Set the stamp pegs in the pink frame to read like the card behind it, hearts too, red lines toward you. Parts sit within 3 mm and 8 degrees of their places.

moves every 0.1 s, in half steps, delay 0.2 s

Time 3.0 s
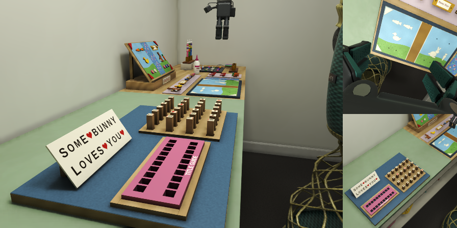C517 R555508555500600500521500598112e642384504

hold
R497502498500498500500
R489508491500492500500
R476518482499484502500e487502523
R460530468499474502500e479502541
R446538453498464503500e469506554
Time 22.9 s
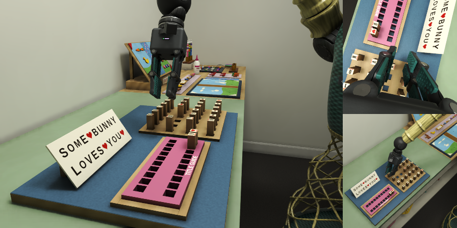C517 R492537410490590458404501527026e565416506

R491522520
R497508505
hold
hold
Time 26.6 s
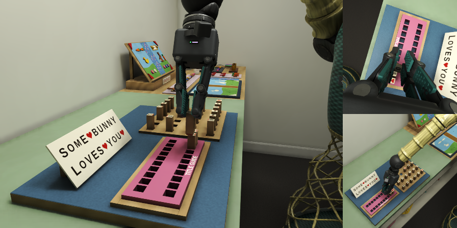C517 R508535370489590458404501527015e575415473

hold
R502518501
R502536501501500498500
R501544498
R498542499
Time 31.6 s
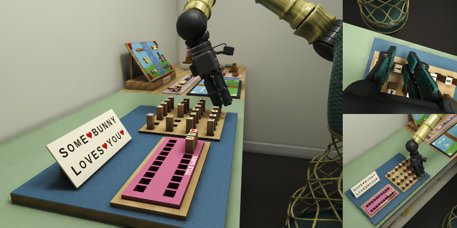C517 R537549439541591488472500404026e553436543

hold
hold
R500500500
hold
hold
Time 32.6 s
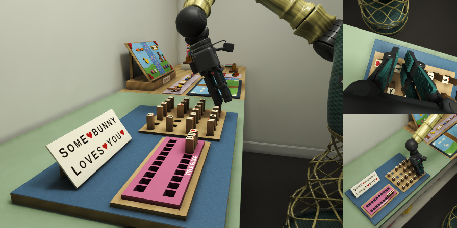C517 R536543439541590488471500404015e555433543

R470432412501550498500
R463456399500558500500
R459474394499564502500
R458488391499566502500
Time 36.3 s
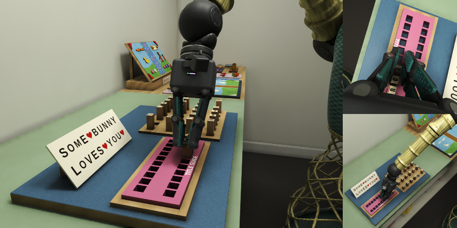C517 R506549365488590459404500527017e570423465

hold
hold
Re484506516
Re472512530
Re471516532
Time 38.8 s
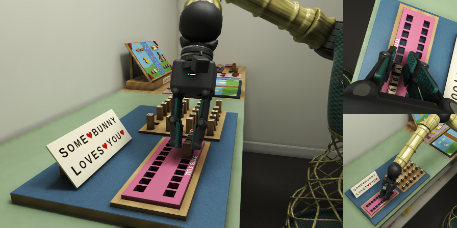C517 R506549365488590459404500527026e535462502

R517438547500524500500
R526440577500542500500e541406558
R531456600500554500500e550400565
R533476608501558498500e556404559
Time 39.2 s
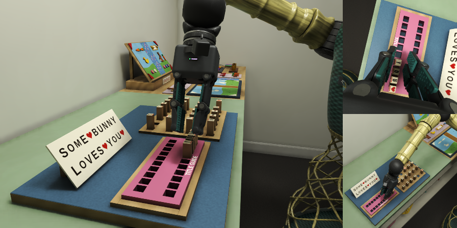C517 R509539372483590461408500540026e540450510

R534488611501558498500e559410550
R534494611501560498500e559418542
R534502614501560498500e555428536
R534508614503560499500e553438532
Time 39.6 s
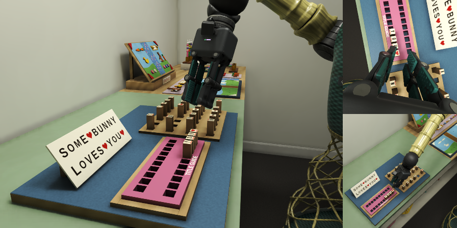C517 R516534395469590470433501574026e553431522

R534510614503560499500e550446529
R537514613504560498500e547454527
R537518613502560497500e542460524
R537522613501560498500e536468522
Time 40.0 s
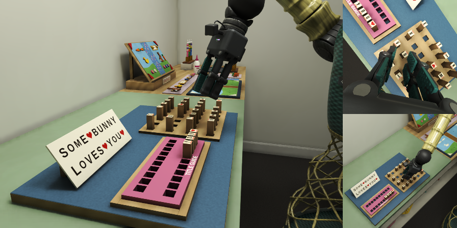C517 R523535420459590487471501596026e564419529

R535524605503556499500e529476519
R531524591503550499500e523484513
R523524566504536498500e512490507
R513520542504522498500e503496499
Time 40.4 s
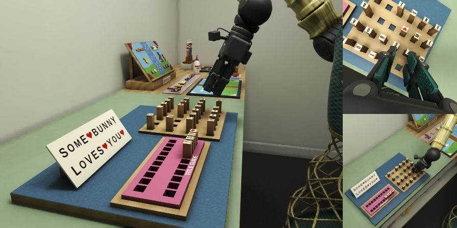C517 R531540443458591504513502599026e571413535

R507514520503512499500e500500496
Re500500496
hold
hold
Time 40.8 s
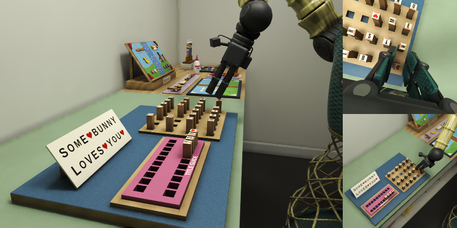C517 R534543451460591511528500596026e571413535

hold
hold
R498512499
R498524499
R501526498
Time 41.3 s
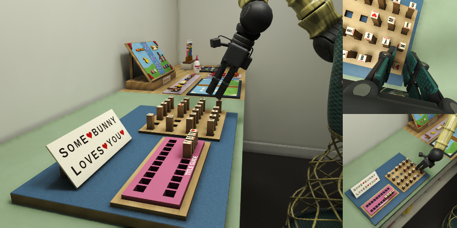C517 R534543451460591512528500596026e571413534

R501520498
R500510500
hold
hold
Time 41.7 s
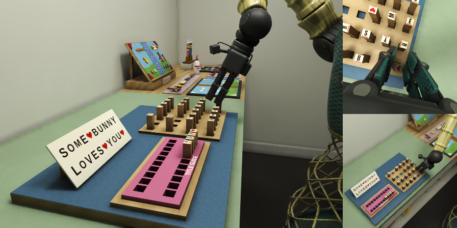C517 R534549450460591512528500596026e569415531

hold
R500500500500500500482
hold
hold
hold
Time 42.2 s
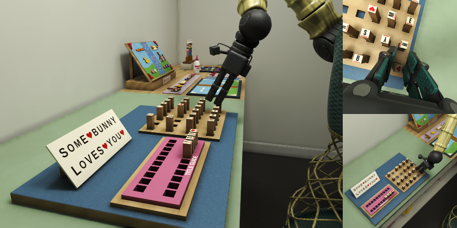C517 R534549450460591512528500596023e568415531

hold
hold
R501486498500498500500
R500462496e517488519
R494438478500490500500e522484522
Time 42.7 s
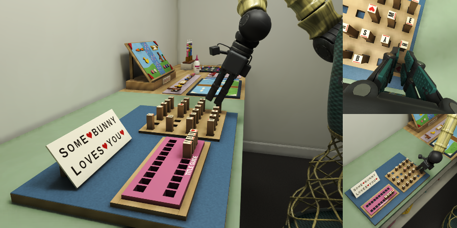C517 R534548450460591511527500596015e569414532

R484422452500476500500e519486515
R474426423500464500500e505496503
R469444404500454500500e485510489
R465464395500448500500e469524478
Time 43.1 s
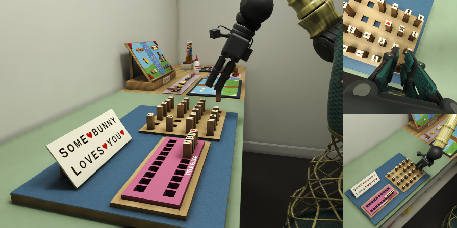C517 R531533441459591505511500599015e572412535

R464476390499444502500e460532473
R465486388497444501500e455540470
R465492388498444499500e448548466
R463498387498444499500e445556464
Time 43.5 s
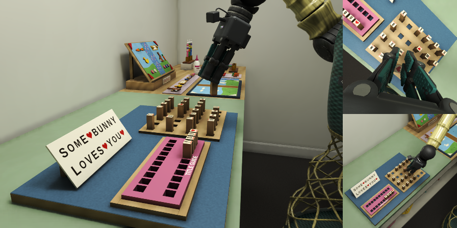C517 R523527418460591489472499596015e565418529

R465504388497444501500e442562460
R466508389497444501500e441568458
R466510389497444501500e442576453
R466514389497444501500e443584447
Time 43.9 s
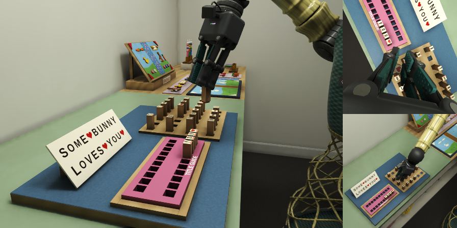C517 R515526394469591474435500576015e552431519

R466518389497444501500e446590442
R470520395497448501500e450592437
R473526406497452501500e458590437
R479528428497464501500e470574448
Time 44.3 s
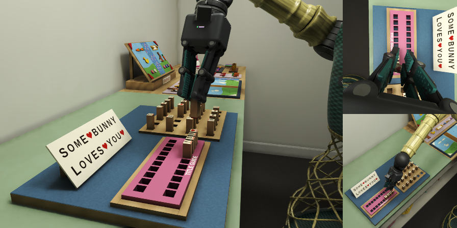C517 R507530368484591462408501540015e541449507

R489532459498480499500
R495524484499492502500
R500512496
R501504498500500500500
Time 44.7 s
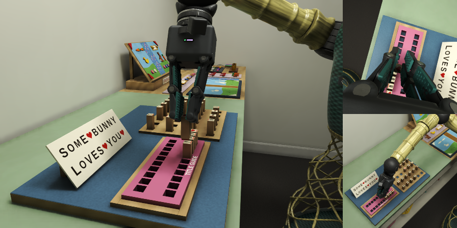C517 R505535360489591459404501527015e536461499

hold
R500500500
hold
hold
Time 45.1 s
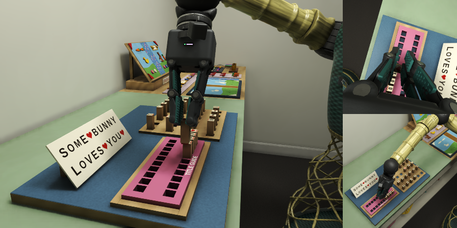C517 R505536360490591459404501527015e536461499

hold
R500518500
R500534500
R501542498
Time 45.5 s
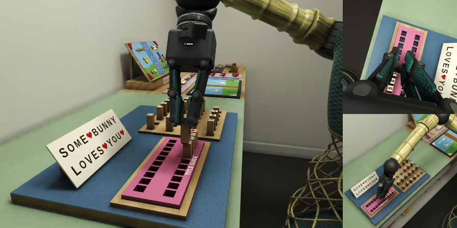C517 R505537360489591460404501527015e536461498

R500540500e492522498
R502534501
R500528500498500499500
R500524500
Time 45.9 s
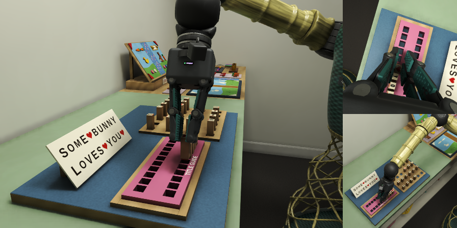C517 R505545360490591459404501527015e535465498

R500530500
R500532500
R500524500
R500512500
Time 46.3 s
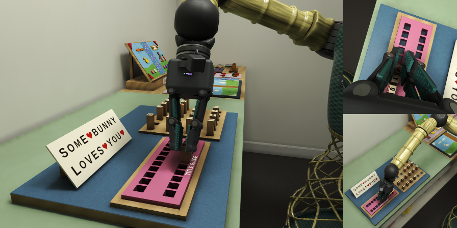C517 R505549360490590459404501527015e534466497

R500504500
R500502500
hold
hold
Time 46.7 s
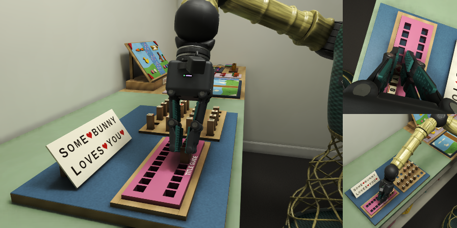C517 R505549360490590459404502527015e534466498

R500502500500500500511
hold
hold
hold
R502484501e500498504
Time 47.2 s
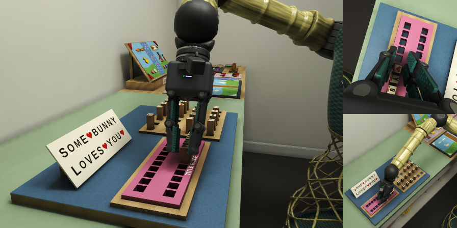C517 R505549360490590459404502527026e534466498

R503460506e503486511
R506440533e508468539
R513434574e511456578
R519444608e512460608
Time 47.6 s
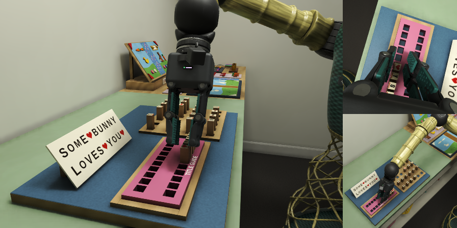C517 R505542363490591459404501527026e535463502

R523466626e515470623
R523490630e517484629
R524502633e521492629
R523512635502500501500e526498628
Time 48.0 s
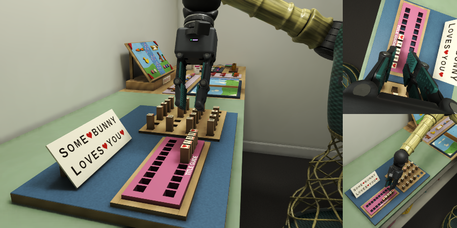C517 R510534388489590458404501527026e539456527

R524520633e530506625
R523526626e531514619
R521530618e532520610
R517530595e529520587
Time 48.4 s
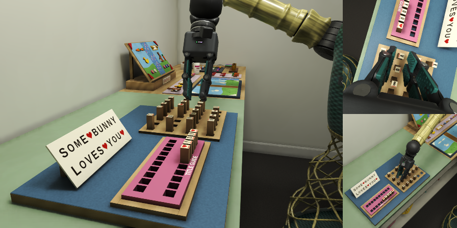C517 R515537416488590458404500528026e545457554

R513530562
R507520529
R501510510
hold
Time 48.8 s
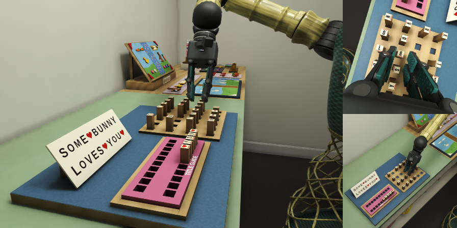C517 R518543431488590458404500528026e550460568

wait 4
R501500498
hold
R501500498
hold
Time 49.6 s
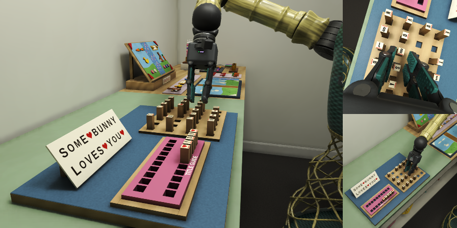C517 R518543431489590459404500528026e550460568

hold
R500512500
R499524502
R500524500
R500516500
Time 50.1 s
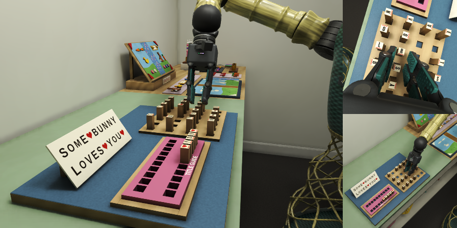C517 R518546431489590459404500527026e549461568

R502508501
hold
R500500500
hold
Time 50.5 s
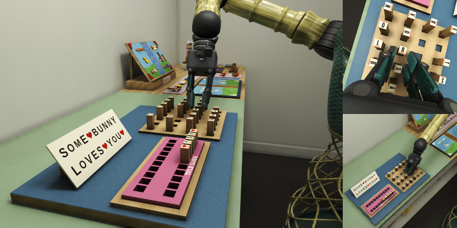C517 R518548431489590459404500527026e549461567

R501500498500500500482
hold
R500500500
hold
R500496500
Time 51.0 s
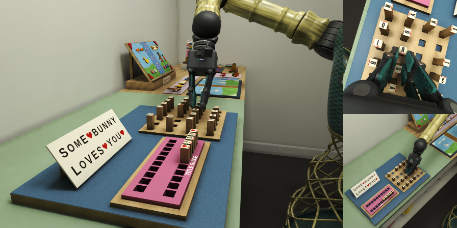C517 R518548431489590459404500527015e549461567

R499472497e504496505
R498444492e508486502
R494418469e505468480
R491406440e495458451
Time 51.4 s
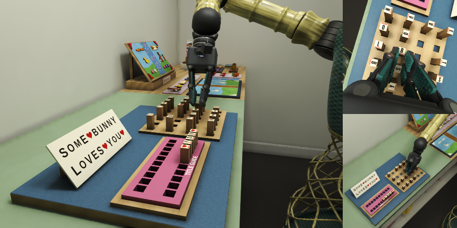C517 R518542431489590459404500528015e550460568

R486418407e482460418
R480442385e472470395
R477468374e469482381
R477486370e469494377
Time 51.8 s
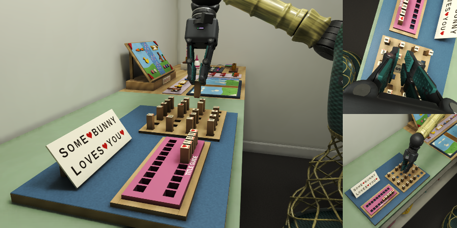C517 R514525412489591459404501527015e546452551

R475500369e473502374
R475508369497500501500e475510373
R475518369e478520373
R476524372e484526374
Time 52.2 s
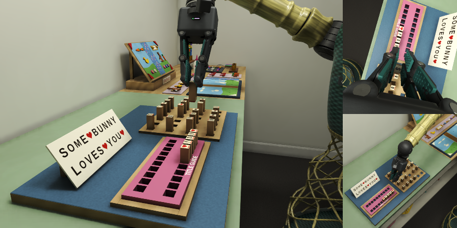C517 R509524384490591459404501527015e540452524

R478534381499500502500e489532381
R480536397e494534398
R487536433
R494534469
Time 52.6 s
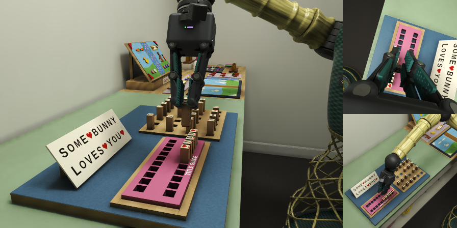C517 R504531359490591460404502527015e537459498

R497518494497500501500
R497506501
hold
hold
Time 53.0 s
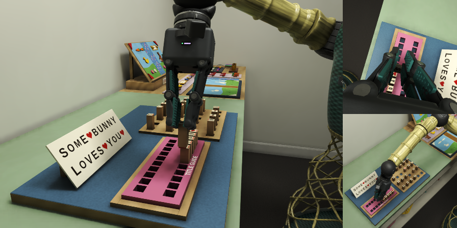C517 R503535355490590459404502527015e537461493

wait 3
R499500502
hold
hold
R502500501
hold
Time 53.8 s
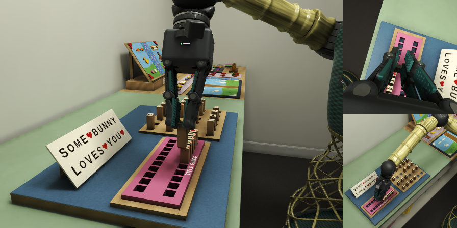C517 R503535355490590459404501527015e537461494

R500502500
R500516500499500497500
R501534498
R501542498e492524498
R501540498
R500532500
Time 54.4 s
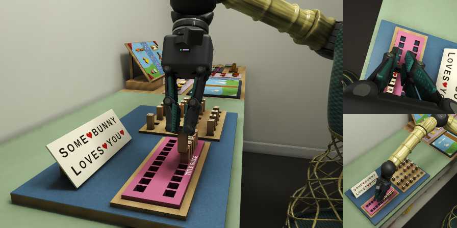C517 R503540355491590458404503527015e536465493

R500526500
R500526500
R502532501
R500532500
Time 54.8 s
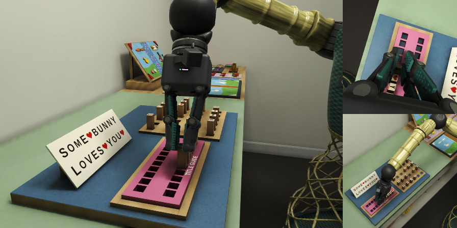C517 R503546355491590458404503527015e535467493

R500526500
R500512500e496512500
R500504500
R500502500
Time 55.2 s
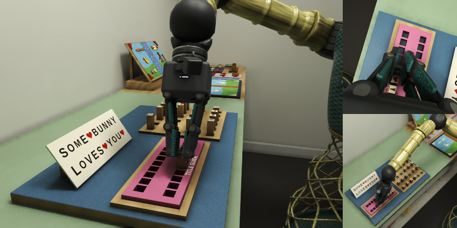C517 R503549355491590458404502527015e535468493

hold
hold
R500502500500500500511
hold
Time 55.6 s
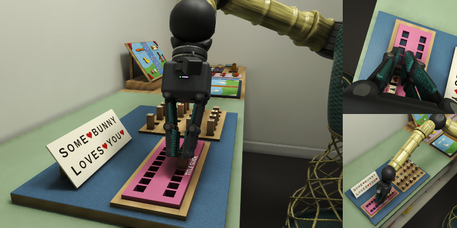C517 R503549355491590458404503527015e534468493

hold
hold
R501486503
R500464504
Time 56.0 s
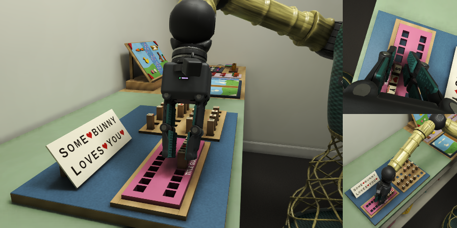C517 R503549355491590458404503527026e534468493

R494444522
R482432552e503472555
R472438581e500478581
R463458601e500486594
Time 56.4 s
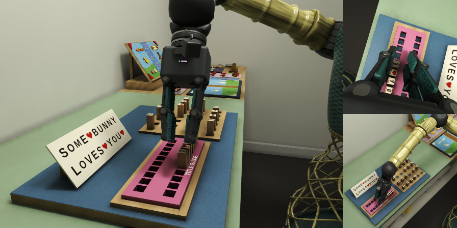C517 R502538360491590458404502527026e536463499

R460482611502500501500e500496601
R460496615e502504602
R460508615502500501500e505510601
R461518614e505516597
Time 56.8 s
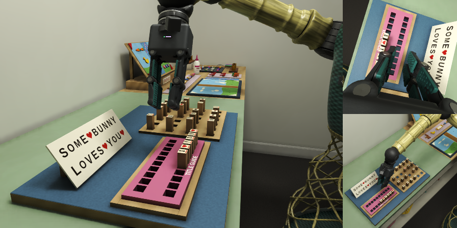C517 R494533383490590458404502527026e536461520

R464526604502500501500e505522588
R469530588
R480534560
R490534526500500500500
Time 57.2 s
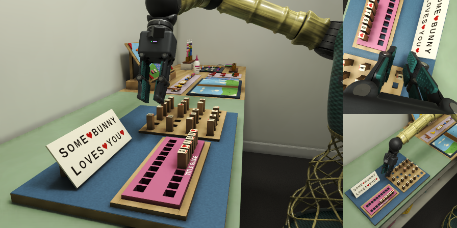C517 R486538406489590459404501527026e537465539

R499528506
hold
hold
hold
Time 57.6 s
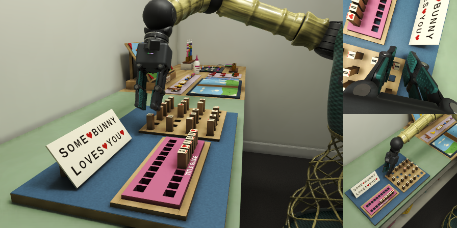C517 R485543410489590458404501527026e537468542

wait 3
R499500497
hold
R501500498
hold
